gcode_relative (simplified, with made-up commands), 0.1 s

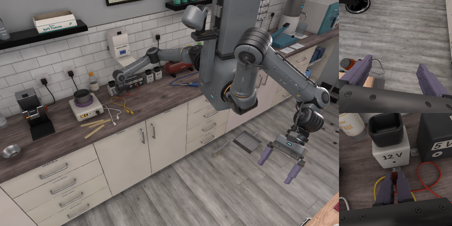R 560 -579 46, 19 -68 -71, -97 -26 0, 13. L 121 582 387, 62 27 -74, 26 -96 -14, 94. Base. Camera 601 893 1047, -23 -72 -65, -95 32 -2

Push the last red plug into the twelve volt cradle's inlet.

T1 G91 G1 X0.5 Y-3.6 Z0.1 A1.4 B0.1 C0.0 S0.0
